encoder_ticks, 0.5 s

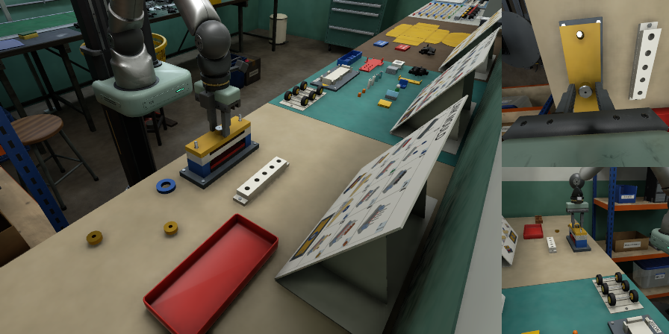R joints 8 32 -4 97 3 51 -104, 566 -107 106, 0 0 -100, 100 0 0, 34. Torso joints 474. Camera 1042 -588 516, -48 62 -63, 79 61 0
2142,2412,1998,3152,2082,2629,867,34,474

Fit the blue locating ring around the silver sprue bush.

2158,2381,1976,3129,2090,2684,828,34,474
